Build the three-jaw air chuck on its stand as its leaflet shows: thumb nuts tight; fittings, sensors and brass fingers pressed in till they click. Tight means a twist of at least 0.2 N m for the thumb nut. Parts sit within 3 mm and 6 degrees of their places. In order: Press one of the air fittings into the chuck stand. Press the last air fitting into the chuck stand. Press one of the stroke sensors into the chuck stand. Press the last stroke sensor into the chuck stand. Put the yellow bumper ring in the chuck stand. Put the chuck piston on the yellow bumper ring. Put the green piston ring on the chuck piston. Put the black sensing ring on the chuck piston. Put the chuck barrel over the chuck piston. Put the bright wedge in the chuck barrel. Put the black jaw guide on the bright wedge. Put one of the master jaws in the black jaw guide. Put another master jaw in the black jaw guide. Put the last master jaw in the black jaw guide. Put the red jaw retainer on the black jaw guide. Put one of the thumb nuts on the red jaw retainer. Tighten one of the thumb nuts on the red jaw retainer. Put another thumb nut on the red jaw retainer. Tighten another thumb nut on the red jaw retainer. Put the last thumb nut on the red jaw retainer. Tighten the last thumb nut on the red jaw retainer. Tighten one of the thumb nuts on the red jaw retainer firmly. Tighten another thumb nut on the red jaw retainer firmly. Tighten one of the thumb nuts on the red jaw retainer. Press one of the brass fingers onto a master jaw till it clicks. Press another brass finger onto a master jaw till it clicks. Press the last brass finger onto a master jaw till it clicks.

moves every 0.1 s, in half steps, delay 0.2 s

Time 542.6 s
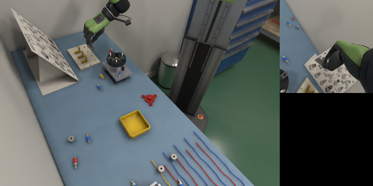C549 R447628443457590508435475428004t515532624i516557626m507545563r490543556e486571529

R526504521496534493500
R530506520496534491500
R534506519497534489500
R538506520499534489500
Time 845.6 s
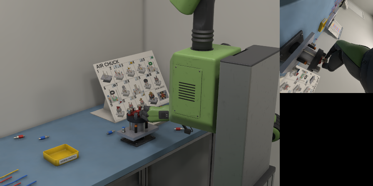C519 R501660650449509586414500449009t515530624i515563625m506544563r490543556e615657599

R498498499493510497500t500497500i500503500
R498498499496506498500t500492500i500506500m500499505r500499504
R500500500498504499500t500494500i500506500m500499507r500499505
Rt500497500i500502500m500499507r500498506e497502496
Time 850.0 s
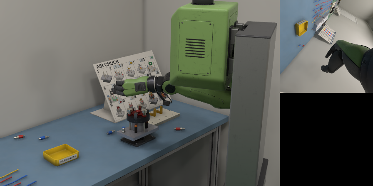C519 R475629634438517577422500437020t515522624i515571625m506543574r490540566e594629602

R520556536485486489500
R526558543485486486500
R527554546485486484500
R526546548485488484500
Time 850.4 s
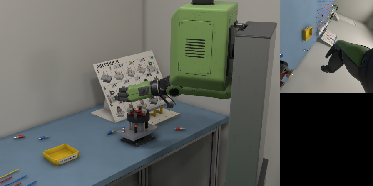C519 R478640640433527569428499430020t515522624i515571625m506543574r490540566e599621618

R523536544487490485500
R521526541489492486500
R517518535491494487500
R513514528492494489500
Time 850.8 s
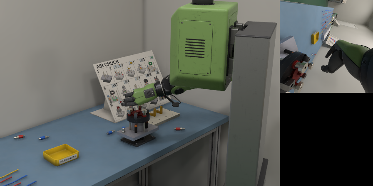C519 R483649649431542559435500424020t515522624i515571625m506543574r490540566e601606639

R509510522493496492500
R505504513
hold
R500500500
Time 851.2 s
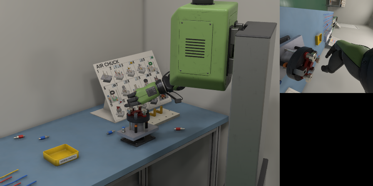C519 R486653655432550554438499422020t515522624i515571625m506543574r490540566e598595650

hold
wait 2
R498498499
hold
hold
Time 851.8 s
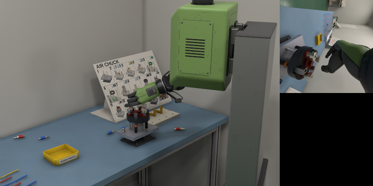C519 R486652655432550554437500422020t515522624i515571625m506543574r490540566e598595650

hold
R500504500
R500518500e499516502
R500532500e499530502
R500536500e499536502
R498526499e499526502
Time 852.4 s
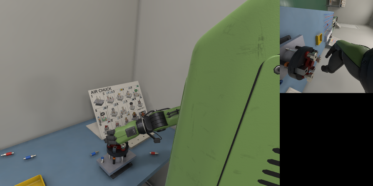C520 R479609394432550554438500422020t515522624i515571625m506543574r490540566e592553390

hold
hold
hold
hold
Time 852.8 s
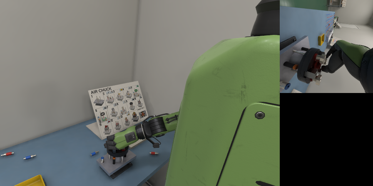C520 R479614394432550554438500422020t515522624i515571625m506543574r490540566e592557390

hold
Rt500503500i500497500
Rt500504500i500496500
Ri500496500
Rt500504500i500496500
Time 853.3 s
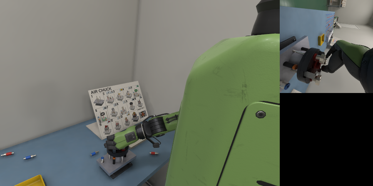C520 R479614394432550554438500422016t515525624i515569625m507543574r490540566e592556390

Ri500496500
Rt500503500i500496500
Rt500503500i500496500
Rt501506499i501493498
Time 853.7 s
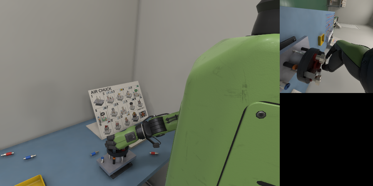C520 R479614394432550554438500422011t515528624i515565625m507543574r490540566e592556390

Rt502523492i503477491m500500498r500501498
Rt504537483i507464481m500500497r500500497
Rt505542478i508460477m500500497
Ri509460477m500500497r500500497
Rm500500497r500500497
Rm500500497
Rm500500497r500501497
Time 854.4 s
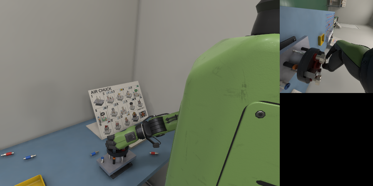C520 R479614394432550554438500422007t515531624i516563625m507543571r490540563e592556390

hold
Rm500500497r500501497
hold
Rm500500497r500501498
R501500498501502498500
R499500497497512496500
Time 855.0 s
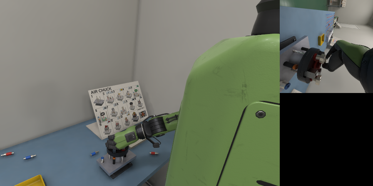C520 R479614394432550554438500422007t515531624i515563625m507543566r490542558e592556390

R497498496494522495500i509459476m500501499r500501499
R497498496494526495500
R496498498496528494500
R496498498495528496500
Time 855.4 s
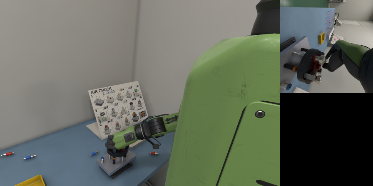C520 R479614394438553558432499427007t514531624i515563625m507543564r490543557e592559388

R496498498495528496500t505532487i506468485m500501499
R496498498495526496500t502512497i502488497m500501500
R496498498495522496500t500499500i500501500m500499500
R498500499497516496500t500499499i499503500m500499501
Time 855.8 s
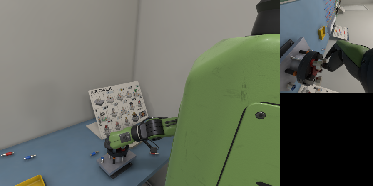C520 R479614394454557567417500444009t514530624i516563625m507545563r490543556e592570378

R500500500496514498500t500498499i499504500
R499500502496510498500t500497499i499504500
R497500501498506499500t501493500i500506500m500500505r500498504
Rt501495501i500506500m500500506r500499505
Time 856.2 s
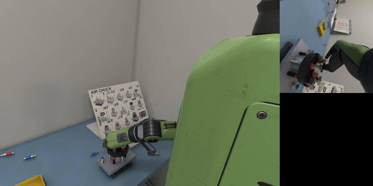C520 R479614393462560570412500453012t514528624i515567625m507544564r490543556e590575374

Ri500503500m500499507r500499505
Ri500499501m499500506r500499506
Ri500498500
Rr500499504
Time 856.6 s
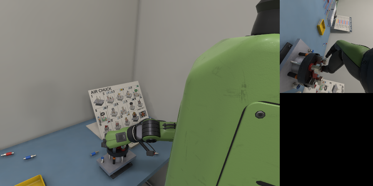C520 R479614394464561571411500455021t514522624i515573625m507544569r490542560e590576373

R500500500504490502500t501501500i500499500m500500502
R503500499507480503500m500500501
R504502500507474503500
R504502502506472505500
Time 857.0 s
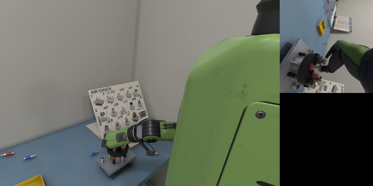C520 R479614393461559570413500451020t515522624i515571625m506543574r490541566e591573376

R503500504505472504500
R504500502505474504500
R504502502505474504500
R504502502505476504500
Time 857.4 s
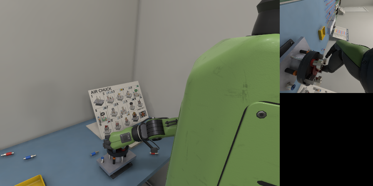C520 R479614394445555563424500435019t515523624i515571626m506543574r490541566e592562385

R502500501504484502500
R500500500502494501500
hold
R500498500t500504500i500495500
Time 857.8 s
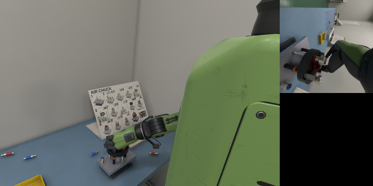C520 R479614394436552556434500425019t515523624i515571626m506543574r490541566e592558389

Rt500505500i500494500
Ri500494500
Rt500504500i500494500
Rt500504500i501494500
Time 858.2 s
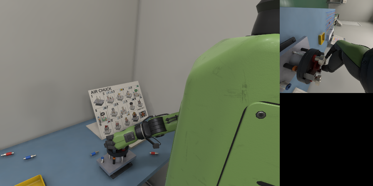C520 R479614394435552556434500425015t515526624i515568626m506543574r490541566e592557389

Rt500504500i500498499
Rt500508498i501489497
Rt502525491i504474489m500500497r500500498
Rt505539481i508460479r500500497
